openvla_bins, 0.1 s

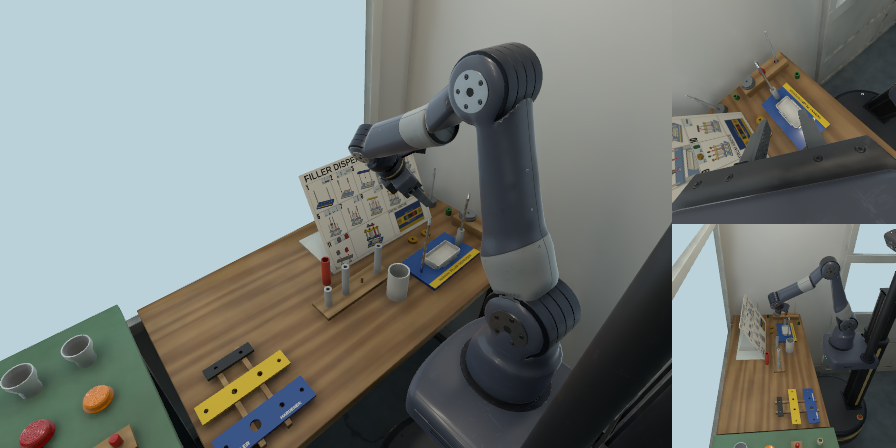R 220 -72 942, 67 47 57, 23 60 -77, 42. Base. Camera 778, -3 -79 -62

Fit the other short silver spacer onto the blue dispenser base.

112 130 118 128 126 126 98 128 128 128
